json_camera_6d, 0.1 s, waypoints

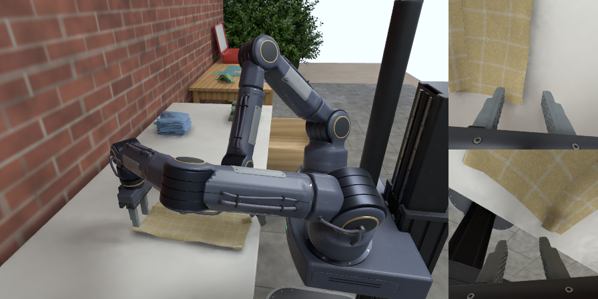R 104 212 911, 31 75 58, -54 -37 76, 40. L -255 206 889, 3 89 46, -23 46 -86, 46. Base. Camera 1457, -3 -89 -46
{"right": {"position": [0.104, 0.212, 0.911], "rotation": [-0.783, 0.550, -0.289, -0.538, -0.368, 0.758], "gripper": 0.040}, "left": {"position": [-0.255, 0.206, 0.889], "rotation": [0.973, 0.078, -0.218, -0.229, 0.456, -0.860], "gripper": 0.046}, "base": [0.000, 0.000, 0.000]}

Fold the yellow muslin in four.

{"right": {"position": [0.098, 0.216, 0.902], "rotation": [-0.838, 0.495, -0.230, -0.464, -0.426, 0.777], "gripper": 0.040}, "left": {"position": [-0.255, 0.205, 0.889], "rotation": [0.973, 0.077, -0.219, -0.229, 0.456, -0.860], "gripper": 0.046}, "base": [0.001, 0.000, 0.000]}
